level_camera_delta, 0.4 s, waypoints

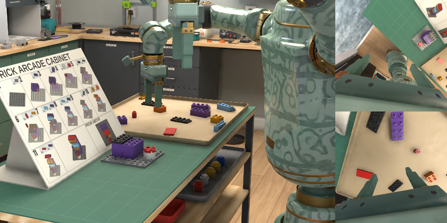R -42 418 1746, 1 100 0, -38 1 92, 78. L 33 193 1211, 0 100 0, -15 0 99, 110. Base. Camera 499, 0 25 97, 100 -1 0

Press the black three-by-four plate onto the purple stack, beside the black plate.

R501508668500453500500 L500500500500500500500
